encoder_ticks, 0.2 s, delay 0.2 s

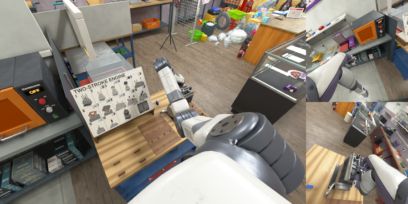R joints 30 25 19 72 -27 -105 78, 482 -613 241, 0 0 -100, -43 -90 0, 1, tips 16 35 106, 19 58 108, 6 45 63, -10 41 56, -22 42 51. L joints -13 67 52 118 85 -95 16, 394 468 514, 0 -17 -98, -100 -1 0, 96, tips 15 12 123, 21 -106 124, 4 -106 125, -13 -107 122, -28 -104 102. Torso joints 905. Base. Head -44 47. Camera 106 -53 817, 49 -48 -73, -70 -72 0
2386,2336,2265,2871,1744,856,2939,1,16,35,106,19,58,108,6,45,63,-10,41,56,-22,42,51,1899,2811,2640,3386,3010,971,2229,96,15,12,123,21,-106,124,4,-106,125,-13,-107,122,-28,-104,102,905,0,0,2048,1546,2582

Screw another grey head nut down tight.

2560,2325,2307,2615,1629,761,3236,0,22,65,82,25,29,83,6,45,63,-10,43,56,-21,42,51,1900,2812,2640,3387,3010,971,2231,96,15,12,123,21,-106,124,4,-106,125,-13,-107,122,-28,-104,102,905,0,0,2048,1547,2582
